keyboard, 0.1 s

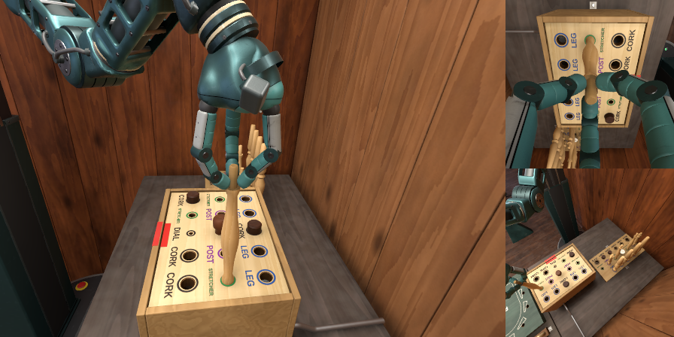R -12 159 303, 0 100 0, -94 0 34, 14, tips 0 -13 152, 14 8 152, -14 8 152. Base. Camera 557, 3 44 90, 100 -8 0

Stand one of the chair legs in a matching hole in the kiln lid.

> r2 w1 z13 index -1 0 0
